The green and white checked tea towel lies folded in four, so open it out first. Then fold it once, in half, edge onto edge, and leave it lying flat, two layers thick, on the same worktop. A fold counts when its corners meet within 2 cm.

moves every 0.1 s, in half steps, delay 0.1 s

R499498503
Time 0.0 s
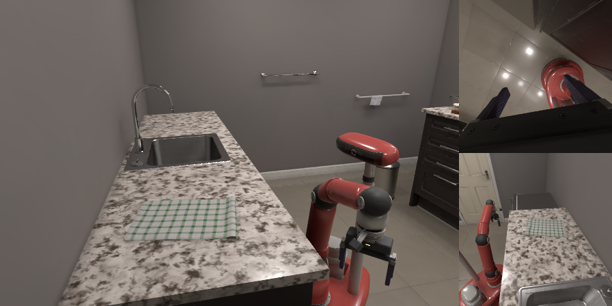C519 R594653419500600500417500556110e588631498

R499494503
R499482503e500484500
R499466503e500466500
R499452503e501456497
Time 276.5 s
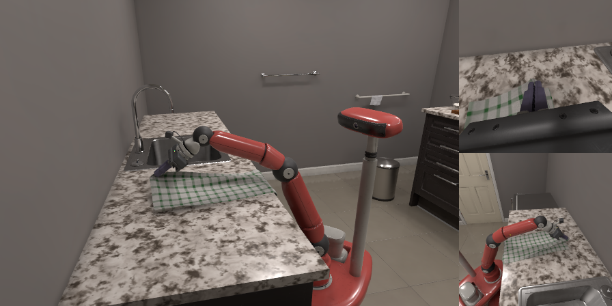C519 R427609505421560494480484597002e553610517

R486548519500504500500
R495524510
hold
R504498500500500500500
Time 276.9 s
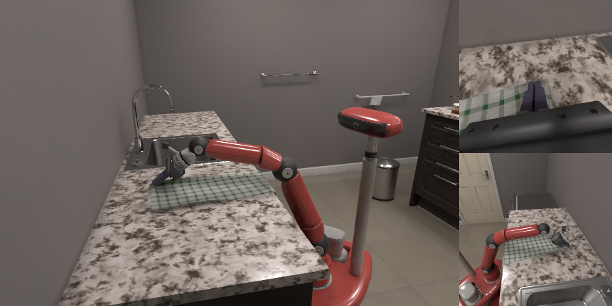C519 R423619509421561496482483597002e553610517

R503498501
hold
hold
hold
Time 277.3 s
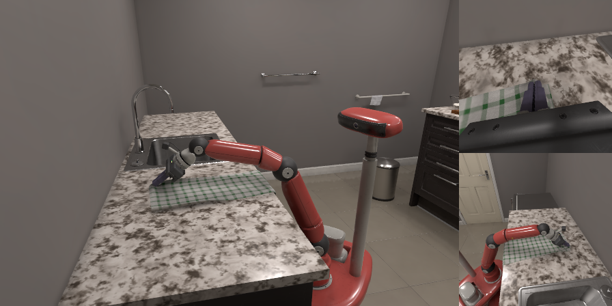C519 R423619509421561496482484597002e553610517

hold
hold
hold
hold
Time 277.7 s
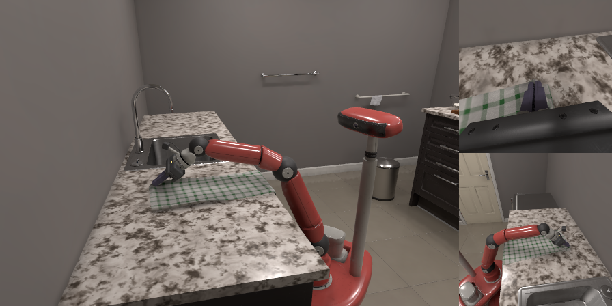C519 R423619509421562496482484597002e553610517

hold
hold
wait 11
R500498512502502499500
R498500523
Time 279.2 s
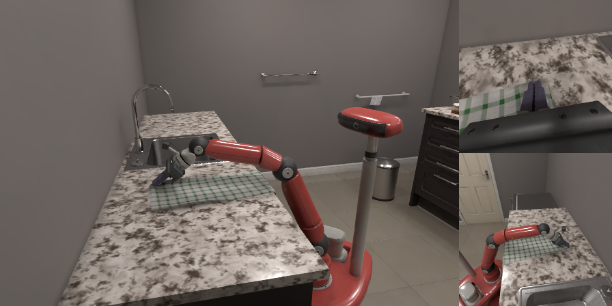C519 R423619509421562496482484597002e553610517

R498504530503504501500
R498502527
R501500516
R502498506501502502518
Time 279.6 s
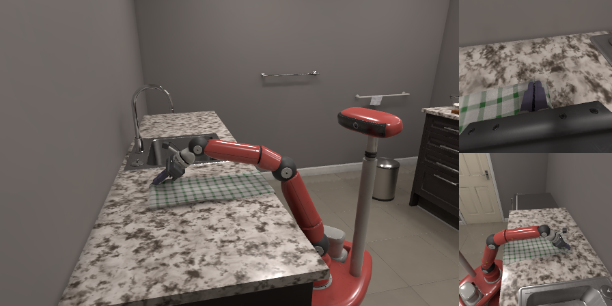C519 R423620514421562499484482597002e552610518

hold
R503498501500500500500
hold
R502492503500500500504
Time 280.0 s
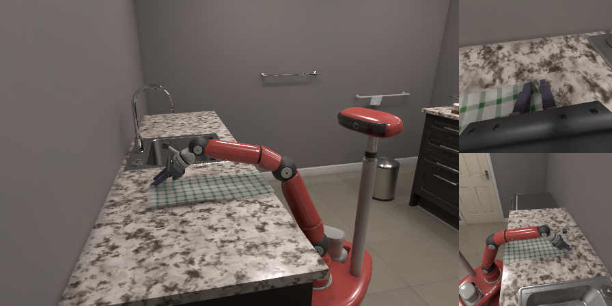C519 R423620515421562499485482597020e552610519

R506468510500502504500
R511444521500504507506
R523430525498506504500
R527434520497506499500
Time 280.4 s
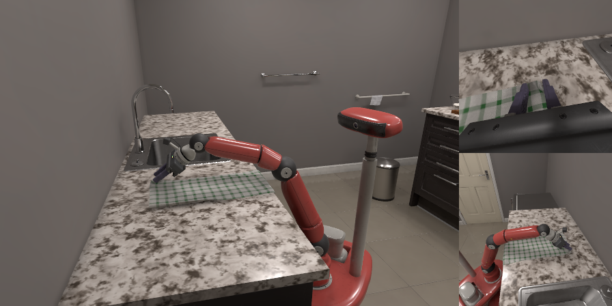C519 R423614517420560500486482597030e552610519

R521460510497504499500
R509484503
hold
hold
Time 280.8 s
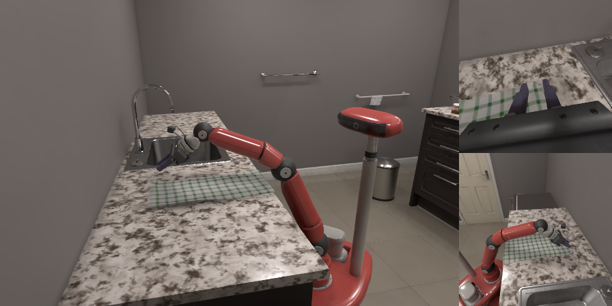C519 R427606520420560501489483598030e552610519

hold
hold
hold
R503498498
hold
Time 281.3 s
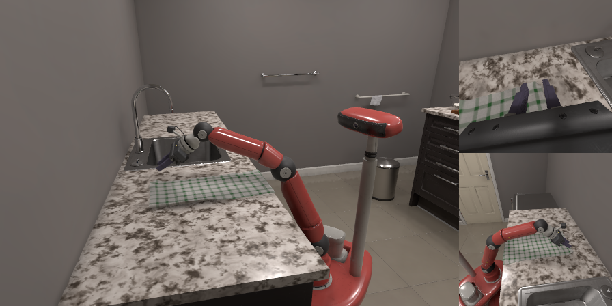C519 R427606520420560501489483598030e552610519

hold
hold
R503498498499500498500
R510504486498498494500
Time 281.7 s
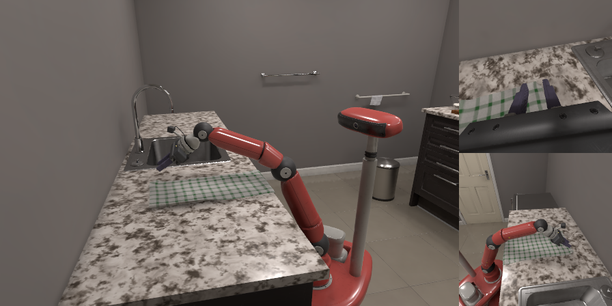C519 R427606519420560501489483598030e552610519

R519516464495496489500
R533526441493496481500e503498479
R546532423491494475500e502498470
R555534415492492469500e502500466
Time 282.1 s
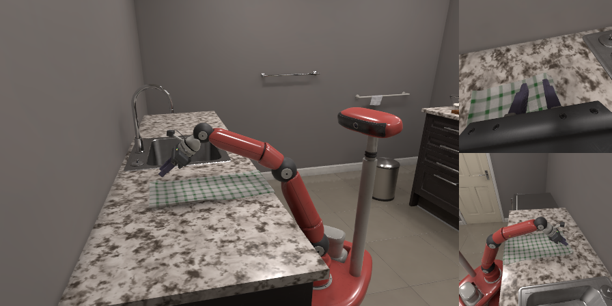C519 R432610511427568497485488598030e552610517

R562530415492490469500e503500467
R562524422492490472500e505500471
R555518441494492475500e505500478
R538510463496496483500e502500484
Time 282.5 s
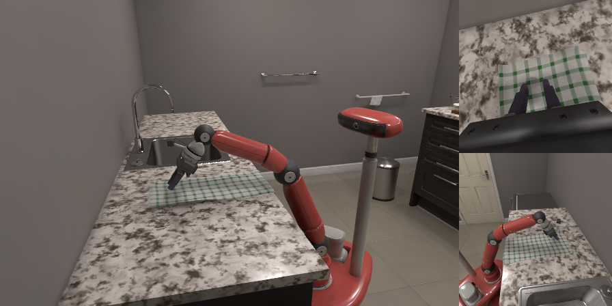C519 R444616493443581489477498597030e553610510

R520504483
R508500495
hold
hold
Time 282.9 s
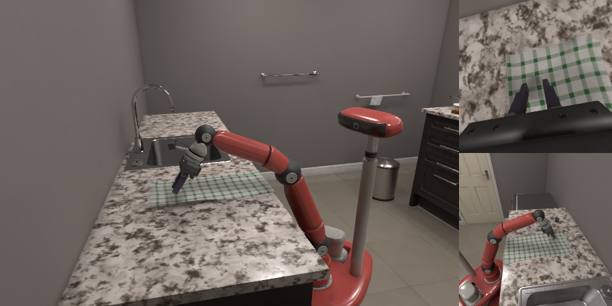C519 R447618490447584487476500597030e554610508

hold
hold
R501512502500500500514
R501524502
R503520501
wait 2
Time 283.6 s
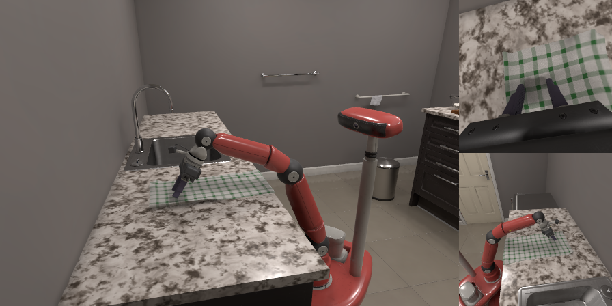C519 R447621490447584487476500597044e556609509

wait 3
R501502502
R501506502
R503508501
R503508501
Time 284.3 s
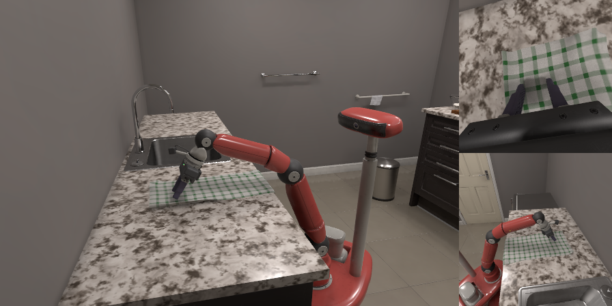C519 R447622490447584487476500597044e557609509

R503510501
R503510501
R503512501
R501498502
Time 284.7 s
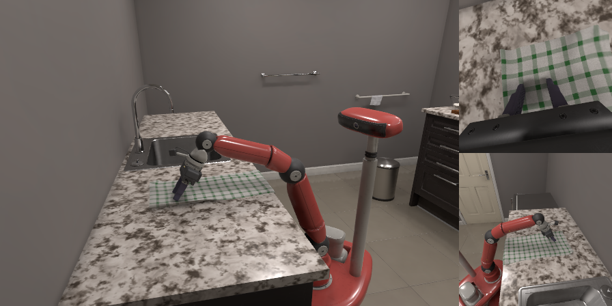C519 R447623490447584487476500597044e558608509

R500498500
hold
hold
hold
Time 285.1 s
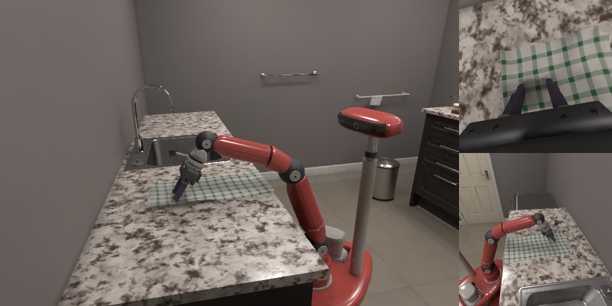C519 R447623490447584487476500597044e558609509

hold
R501500502
R501502497
R489502476498496504500
R479502452497494509500
R473500436498492511500
R477500431498492511500
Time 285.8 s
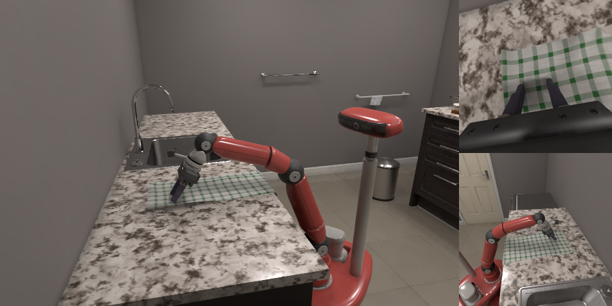C519 R444623484444582485474500597044e556609507

R480500432495490510500
R487500432495490510500
R492500432496490512500
R497500428496488512500
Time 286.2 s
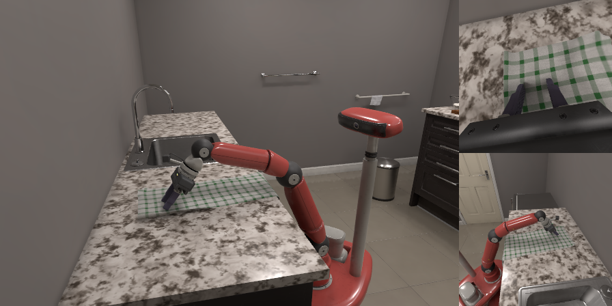C519 R441623470439577479468500595044e555610504

R502500430495488510500
R505500430497488509500
R511500431497486507500
R513500432496486505500
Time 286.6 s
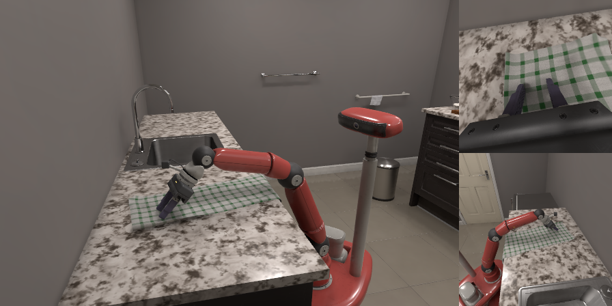C519 R441623457436572473461500592044e555610502

R519500433498484504500
R523500433498484504500
R527500435498484501500
R529500438498484501500
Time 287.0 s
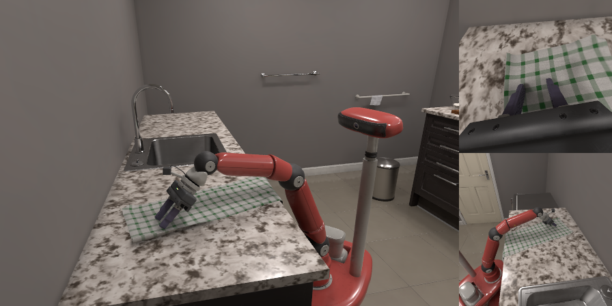C519 R445623441438569464450500587044e556611499

R533502441500482500500
R536500441500482500500
R539500442501482497500
R541500442501482497500
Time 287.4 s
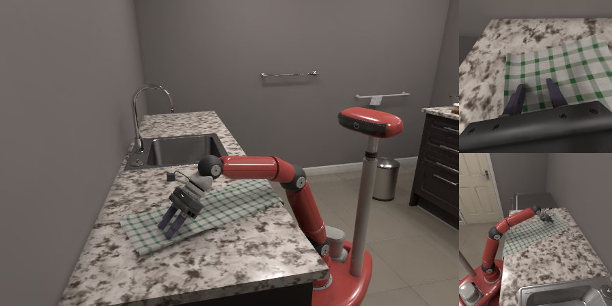C519 R451623431442569458441500581044e556611497

R544500446502482496500
R545500447502484496500
R546500449502484496500
R549500450502484496500
